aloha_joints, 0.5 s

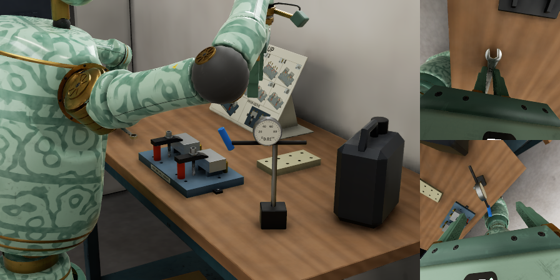R joints 149 67 -100 112 -120 148 -152, 396 -333 333, -1 0 -100, -61 -79 0, 110. L joints 82 85 -84 125 108 -95 -21, 387 390 31, 0 1 -100, 100 -1 0, 15. Torso joints 223. Base. Camera -329 -1454 716, 45 82 -35, 87 -49 -1
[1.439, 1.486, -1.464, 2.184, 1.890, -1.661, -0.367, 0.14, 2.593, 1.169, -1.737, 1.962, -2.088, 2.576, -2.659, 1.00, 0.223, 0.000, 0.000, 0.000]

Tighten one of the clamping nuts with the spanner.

[1.686, 1.147, -1.515, 2.118, 2.111, -1.901, 0.225, 0.00, 2.592, 1.171, -1.737, 1.963, -2.089, 2.576, -2.659, 1.00, 0.224, 0.000, 0.000, 0.000]
